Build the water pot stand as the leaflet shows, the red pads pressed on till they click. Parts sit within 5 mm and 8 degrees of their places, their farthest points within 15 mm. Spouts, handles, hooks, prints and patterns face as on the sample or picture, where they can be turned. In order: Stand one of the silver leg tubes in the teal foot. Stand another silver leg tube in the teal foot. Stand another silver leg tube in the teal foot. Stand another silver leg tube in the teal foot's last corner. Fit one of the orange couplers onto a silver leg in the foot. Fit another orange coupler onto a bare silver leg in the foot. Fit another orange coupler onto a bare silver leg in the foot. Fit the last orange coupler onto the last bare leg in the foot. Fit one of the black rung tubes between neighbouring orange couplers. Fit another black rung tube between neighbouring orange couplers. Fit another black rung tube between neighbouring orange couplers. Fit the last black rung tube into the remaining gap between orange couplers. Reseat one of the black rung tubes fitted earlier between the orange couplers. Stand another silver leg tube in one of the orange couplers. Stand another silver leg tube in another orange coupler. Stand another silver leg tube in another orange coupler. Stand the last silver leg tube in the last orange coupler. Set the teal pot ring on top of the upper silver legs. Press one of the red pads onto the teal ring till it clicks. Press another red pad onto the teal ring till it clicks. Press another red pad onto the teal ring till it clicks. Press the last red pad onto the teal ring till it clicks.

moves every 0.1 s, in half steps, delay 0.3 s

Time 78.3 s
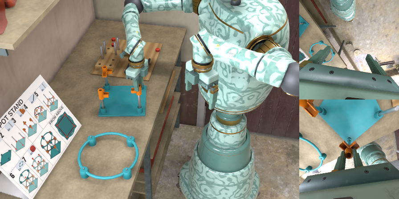C541 R479771577501600500550500587022e476705649 L536716496500600500557500418110e594662452

R502526499500498500500
R502530499
R502532499
R502530499
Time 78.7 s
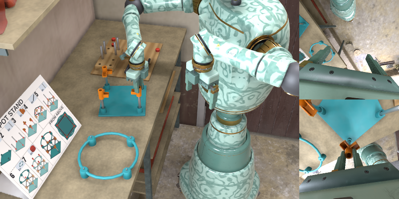C541 R479774577500600500550500587021e476707648 L537716496500600500557500418110e594662452

R502526499
R503524501
hold
hold
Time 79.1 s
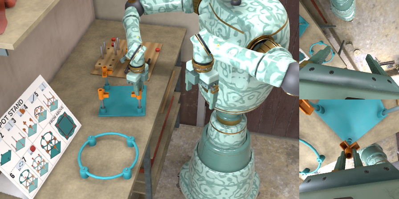C541 R479777577500600500549500587021e476709648 L537716496500600500557500418110e594662452

R500516500
R500510500
R500506500
R500502500
R500502500500494500500
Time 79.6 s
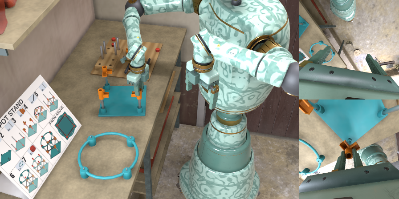C541 R479777576500600500549500587021e476709648 L537716496500600500557500418110e594662452

R500502500500488500500
R502506499
R502512499
R502516499
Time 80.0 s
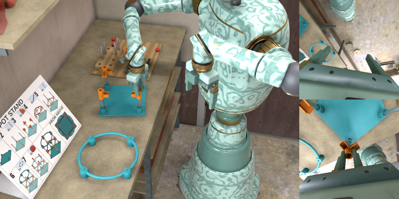C541 R479777577501600500547500588021e476709648 L536716496500600500557500418110e594662452

R500520500
hold
hold
hold
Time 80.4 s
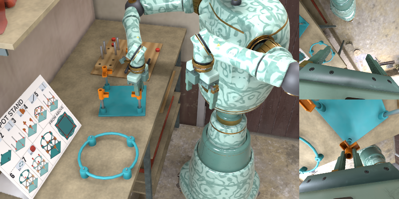C541 R479777576500600500544500590021e476708647 L537716496500600500557500418110e594662452

R501516502
R501510502
R501506502
R500502500500498500500
R500502500500492500500
R500502500500488500500
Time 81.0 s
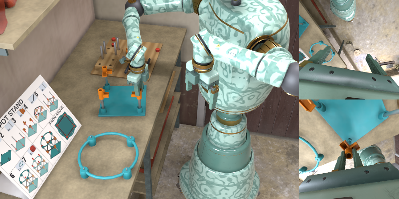C541 R479777576500600500544500590021e476709648 L537716496500600500557500418110e594662452

R500506500
R502512499498496501500
R502516499
R500520500
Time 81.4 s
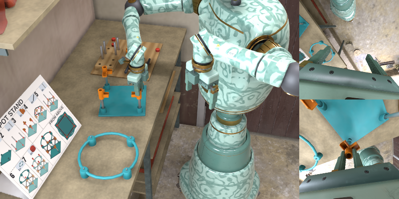C541 R479777577501600500540500592021e476708648 L536716496500600500557500418110e594662452

hold
hold
R500520500
hold
R500518500
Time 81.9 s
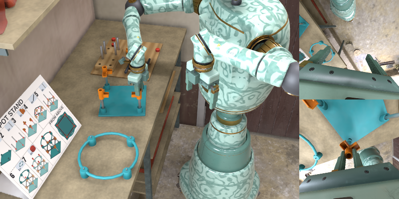C541 R479777576500600500539500592021e476708648 L537716496500600500557500418110e594662452

R500510500
R500500500
R500498500
R500498500500500500523
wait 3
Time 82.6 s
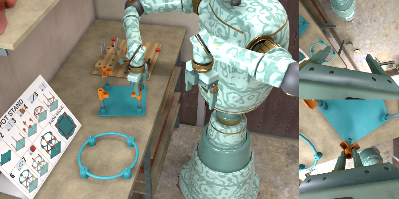C541 R479777577501600500539500592021e476708648 L536716496500600500557500418110e594662452

R501496502
R503482501
R501466502
R499450514503506501500
R496446532504514502500
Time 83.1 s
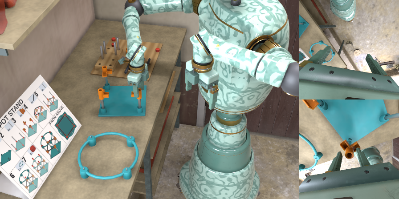C541 R479777577500600500539500592044e476708648 L536716496500600500557500418110e594662452

R492470567506524503500
R490502596507528505500
R489518614507530505500
R488520615507530505500
